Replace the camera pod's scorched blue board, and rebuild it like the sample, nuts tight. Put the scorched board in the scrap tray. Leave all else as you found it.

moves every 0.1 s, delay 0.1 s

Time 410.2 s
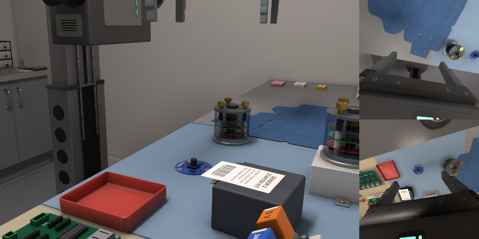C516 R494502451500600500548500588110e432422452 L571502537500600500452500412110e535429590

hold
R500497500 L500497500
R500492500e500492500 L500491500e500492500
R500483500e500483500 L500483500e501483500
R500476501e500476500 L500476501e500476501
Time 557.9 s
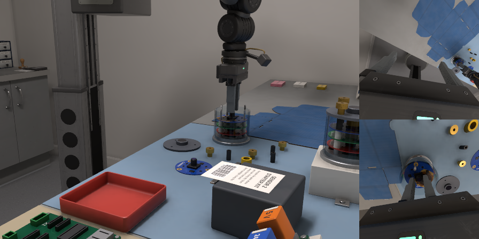C516 R537561484500600500456500410022e498458450 L590477583500600500482500402110e540404622

hold
R500501500
hold
R500500500
R500500500500500500487
hold
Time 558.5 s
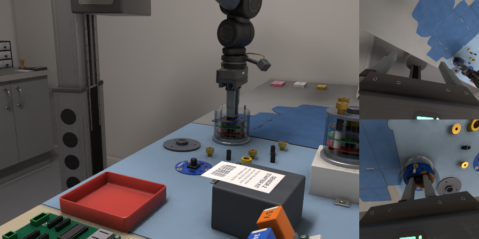C516 R537563484500600500456500410022e498460450 L590477583500600500482500402110e540404622

hold
hold
R500496500
R500491500500500500496
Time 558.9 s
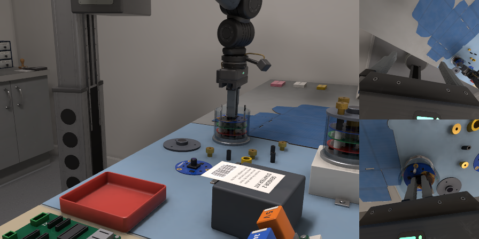C516 R537563484500600500456500410013e498460450 L590477583500600500482500402110e540404622

R500485500
R500481500
R500479500
R500478500e501484499
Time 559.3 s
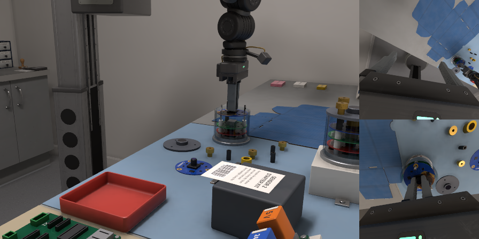C516 R537558484500600500456500410013e498457449 L590477583500600500482500402110e540404622

R496482496500502500500
R491487488500505501500
R483493476500508501500
R475497464500511500500
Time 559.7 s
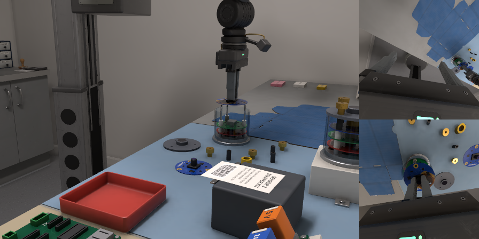C516 R535550482500600500454500411013e495452447 L590477583500600500482500402110e540404622

R470499457500512500500
R468500455500513500500
R467500455500513500500
R468500456499514500500
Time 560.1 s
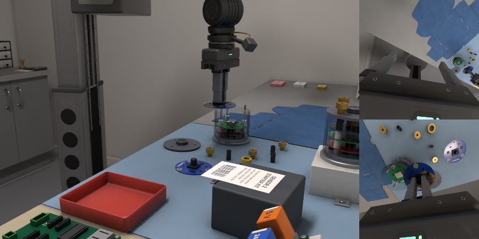C516 R524550466500600500440500420013e479451437 L590477582500600500482500402110e540404622

R468499455499514500500
R468499455500514500500e457497486
R468500454500513500500
R468500455500513500500
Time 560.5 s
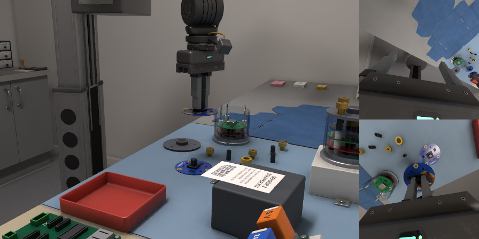C516 R511550447500600500425500434013e460451430 L590477583500600500482500402110e540404622

R467500454499513501500
R468500455499513501500
R468500455500514500500
R468500455500514500500
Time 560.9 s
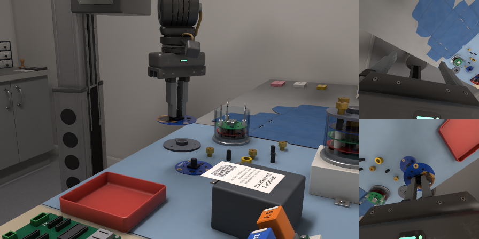C516 R498550429500600500414500449013e445451427 L590477582500600500482500402110e540404622

R468499455500514500500
R468499455499513500500
R469501455499513500500
R469505456499514500500
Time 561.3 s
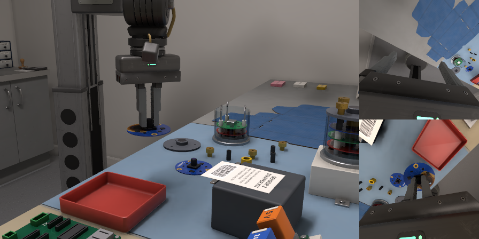C516 R484550410500600500406500466013e433452427 L590477582500600500482500402110e540404622

R473514461499515500500
R479527470499516500500
R487532481500514500500
R494527491500509500500
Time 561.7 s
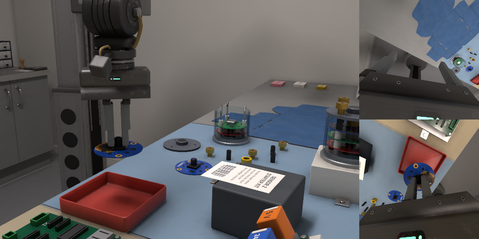C516 R473555395500600500401500487013e432453427 L590477583500600500482500402110e540404622

R498516498499505500500
hold
hold
R500499501
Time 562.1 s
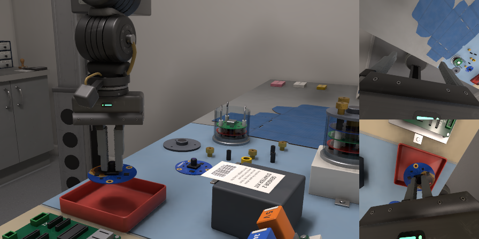C516 R471563392500600499400500496013e436456427 L590477582500600500482500402110e540404622

hold
R501504500
R502509499501500500500
R503516498
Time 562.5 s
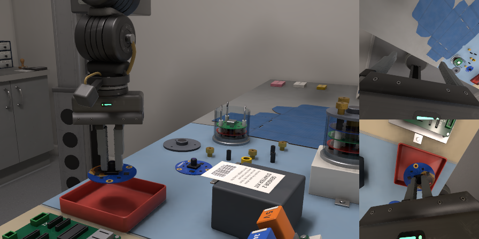C516 R471564392500600499400500496013e436456427 L590477582500600500482500402110e540404622

R503524498
R502526499
R501521500
R500514500
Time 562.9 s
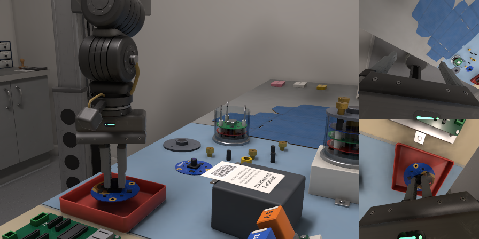C516 R473573392500600501400500496013e443461428 L590477583500600500482500402110e540404622

R500510500
R500506500
hold
hold
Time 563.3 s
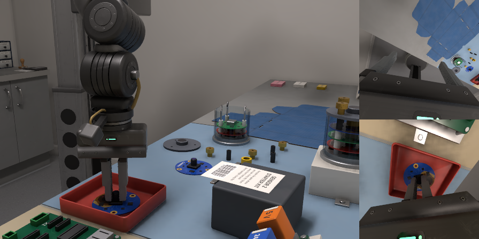C516 R473577391500600500400500496013e445464429 L590477583500600500482500402110e540404622

hold
R500500500500500500510
hold
hold
hold
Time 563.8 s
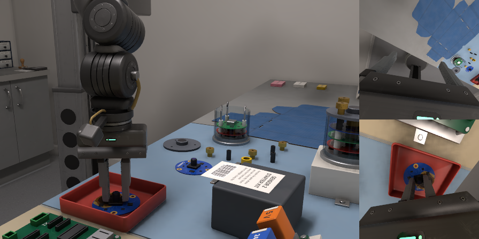C516 R473577391500600500400500496023e445464429 L590477583500600500482500402110e540404622

R500497501
R500490501
R501483502500497500500
R503476505500492500500
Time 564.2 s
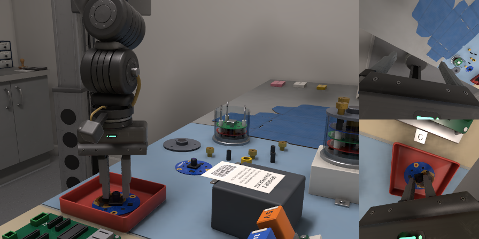C516 R473575392500600500400500496023e444463428 L590477582500600500482500402110e540404622

R511479514500486500500
R520486526500480500500
R528494535500476500500
R532498539500474500500
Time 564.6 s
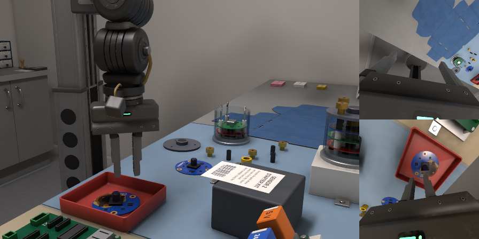C516 R478568399500600500404500473023e441458428 L589477583500600500482500402110e540404622

R533499540501474500500
R533500541501475500500
R532500541500475500500e525499502
R532500541500475500500
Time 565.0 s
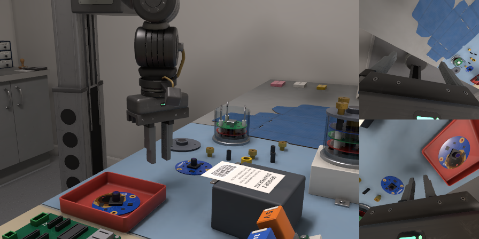C516 R492568415500600500419500441023e446458428 L590477583500600500482500402110e540404622

R532499539500476500500
R530500538500477500500
R526500532500480500500
R517500522500486500500
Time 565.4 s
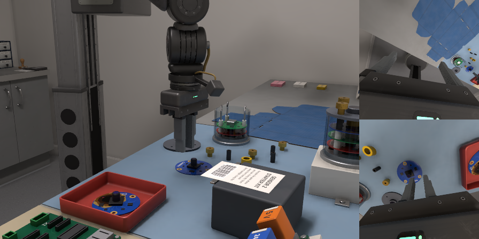C516 R505568431500600500444500417023e457458430 L590477583500600500482500402110e540404622

R509499512501493500500
R503499505501497500500
hold
hold
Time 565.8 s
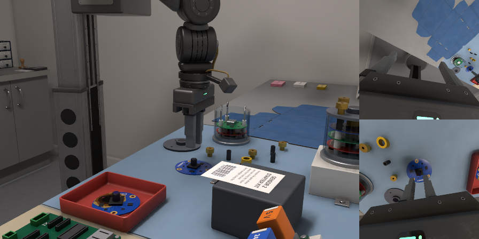C516 R508567435500600500453500412023e462458431 L590477583500600500482500402110e540404622

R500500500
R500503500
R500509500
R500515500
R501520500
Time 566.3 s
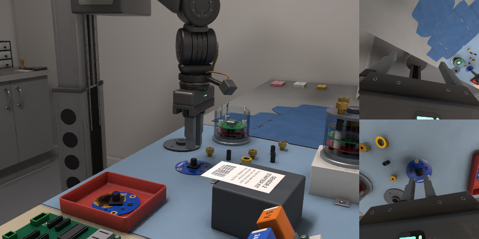C516 R508569435500600501453500412023e463459431 L590477583500600500482500402110e540404622

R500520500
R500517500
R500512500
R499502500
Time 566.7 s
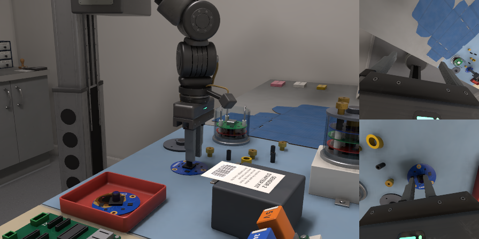C516 R509575435500600501453500412023e465462432 L590477582500600500482500402110e540404622

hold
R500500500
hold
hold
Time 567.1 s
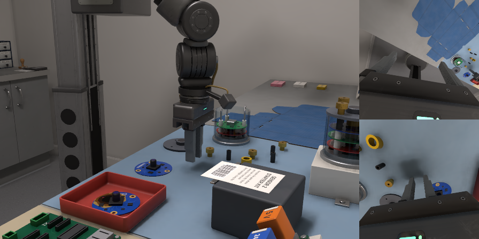C516 R509575435500600501453500412023e465462432 L590477583500600500482500402110e540404622

hold
R500494501
R499488500
R496482500
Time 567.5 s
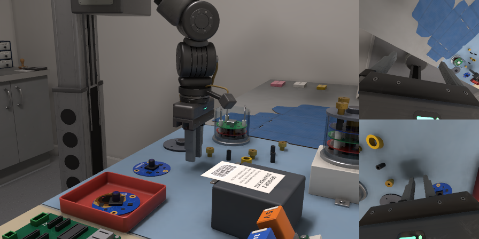C516 R509575435500600501453500412023e465462432 L590477583500600500482500402110e540404622

R489481499
R476486498499499500500
R462493497
R456498496
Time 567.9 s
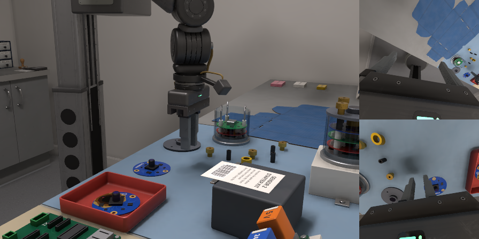C516 R504568435500600500453500412023e458458430 L590477583500600500482500402110e540404622

R457499496
R468500497501499500500
R480500499
R492500500
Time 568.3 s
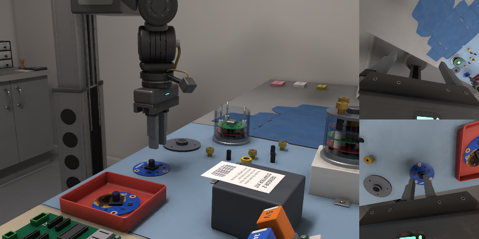C516 R487567433500600500454500411023e442457427 L589476582500600500482500402110e540404622

R497500500
hold
hold
R500505500
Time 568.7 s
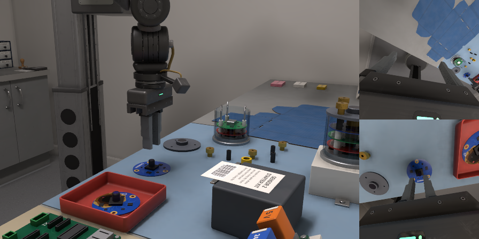C516 R485567433500600500454500411023e440456427 L590477583500600500482500402110e540404622

R500512500
R500518500
R500521499
R500520500499500500500
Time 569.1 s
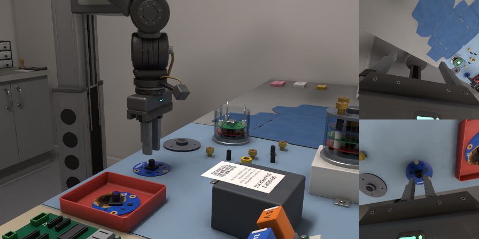C516 R485572433500600500454500411023e443458428 L590477583500600500482500402110e540404622

R499515500
R499508500
hold
hold
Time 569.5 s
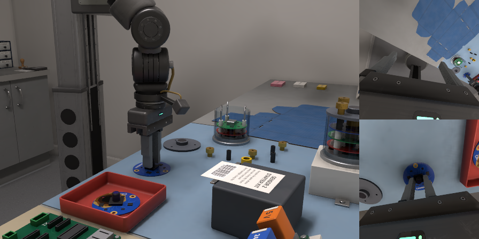C516 R485578433500600500454499411023e446461428 L590477583500600500482500402110e540404622

hold
R501500500500500500486
hold
hold
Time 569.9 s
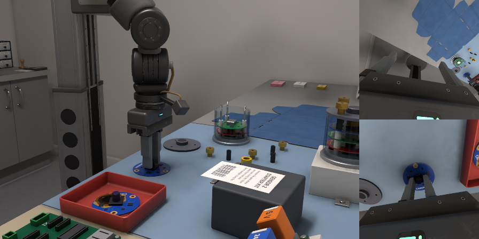C516 R485578433500600500454500411016e446461428 L590477583500600500482500402110e540404622

hold
R500496501
R500489501500500500496
R501477501
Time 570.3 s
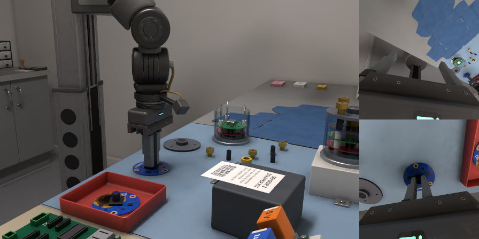C516 R485577433500600500454500411013e446461428 L590477583500600500482500402110e540404622

R501463502
R504453505
R508450509500499501500
R516453516
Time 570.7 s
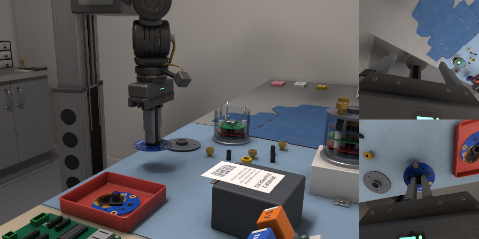C516 R486562434500600499454500411013e439456427 L590477582500600500482500402110e540404622

R524463525501499501500
R532475532
R537489537e545496504
R540497540e551496507
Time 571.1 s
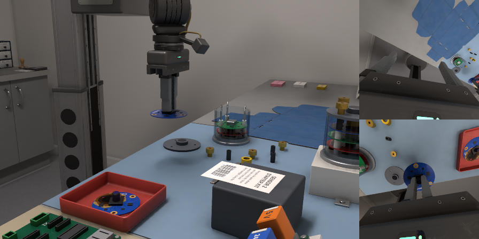C516 R497548444500600500455500411013e443453427 L590477583500600500482500402110e540404622

R539500540500499500500
R539500540
R538500539
R539500540
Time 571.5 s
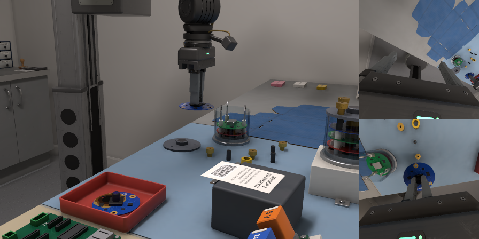C516 R513548461499600500456500410013e465452431 L590477583500600500482500402110e540404622

R538500539
R538500539
R536500537500499499500e544501527
R531499531e536498524
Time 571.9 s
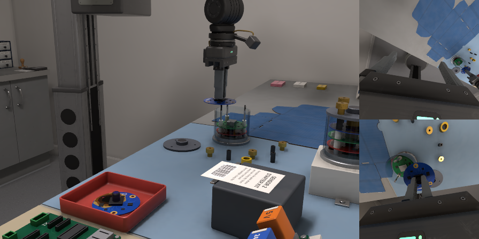C516 R529549476499600500456500410013e485454440 L590477583500600500482500402110e540404622

R522499522
R511500512
R505499505
hold
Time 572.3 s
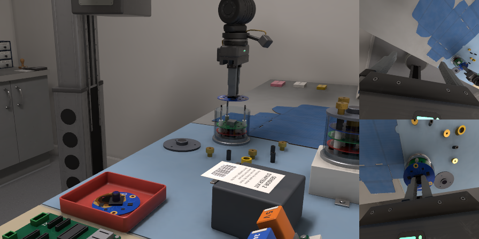C516 R537549484500600500457500410013e496453448 L590477583500600500482500402110e540404622

hold
hold
R499501500
R499503500
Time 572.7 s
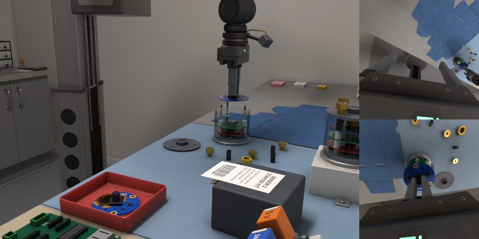C516 R537548484500600500457500410013e496453448 L590477583500600500482500402110e540404622

R499505500
R499506500
R499506500
R500506500
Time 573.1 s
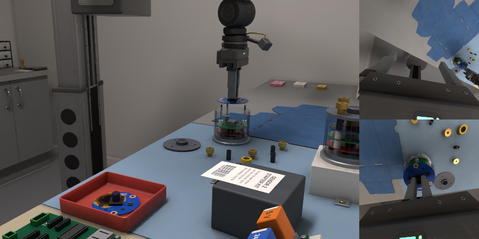C516 R537551484500600500457500410013e496455448 L590477583500600500482500402110e540404622

R500506500
R500506500
R500505500
R500506500
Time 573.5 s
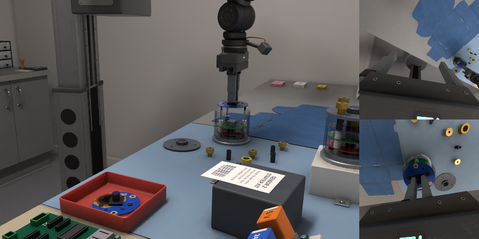C516 R537553484500600500457500410013e496456448 L590477583500600500482500402110e540404622

R500506500
R500506500
R500505500
R500505500
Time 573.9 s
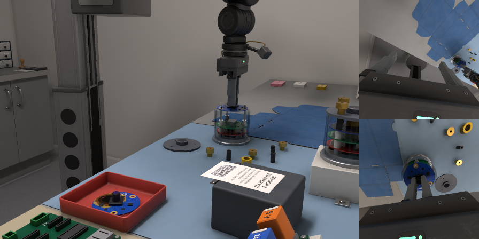C516 R537556484500600500457500410013e497458449 L590477583500600500482500402110e540404622

R500506500
R499506501
R499506501
R500506500
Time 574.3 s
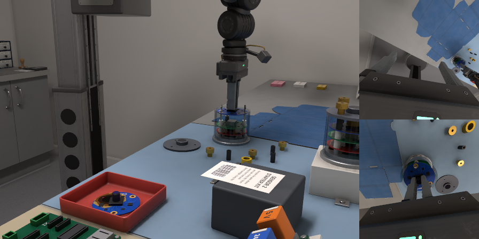C516 R537558484500600500457500410013e497459449 L590477583500600500482500402110e540404622

R500506500
R500505500
R500505500
R500506500
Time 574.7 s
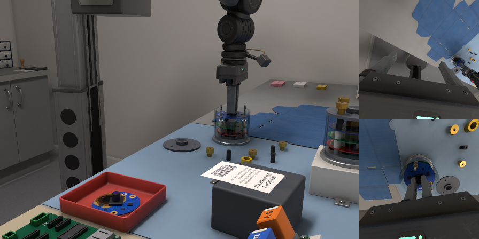C516 R537561484500600500457500410013e497461449 L590477583500600500482500402110e540404622

R500506500
R500505500
R500503500
hold
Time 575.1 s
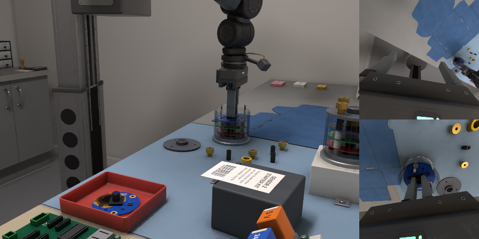C516 R537563484500600500457500410013e497462450 L590477583500600500482500402110e540404622

hold
R499501500500500501510
hold
hold
hold
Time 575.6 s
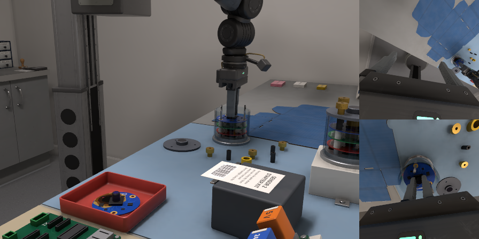C516 R537563484499600500457500410022e498462450 L590477583500600500482500402110e540404622

hold
hold
R500495501
R500488501
R501480500
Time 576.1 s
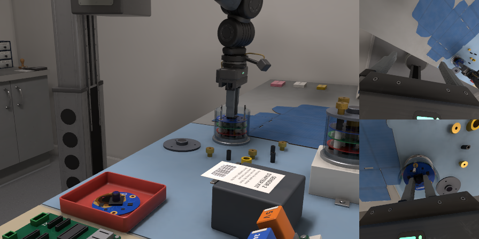C516 R537562484499600500457500410023e498462450 L590477583500600500482500402110e540404622

R500474499500501500500
R500476491500504500500
R501485477500508500500
R502493462500511500500
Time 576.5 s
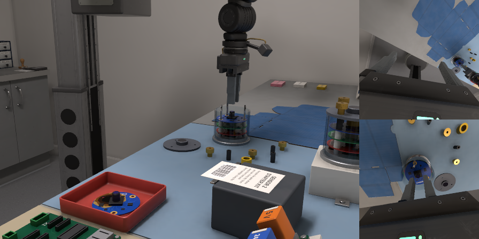C516 R537553482500600500453500412023e496457448 L590477583500600500482500402110e540404622

R502498450500514500500e482495486
R503500444500516500500e481495487
R503500442500516500500e483498489
R503505444500517500500e489501493
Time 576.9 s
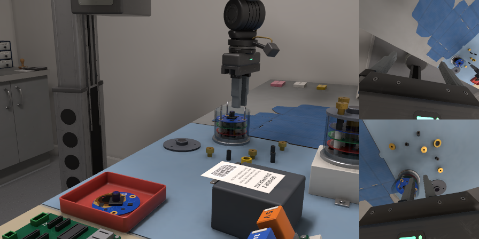C516 R538552461499600500437500423023e489455443 L590477582500600500482500402110e540404622

R502514447499518500500e494508497
R502527456499520500500
R501540470499519500500
R502542483499516499500
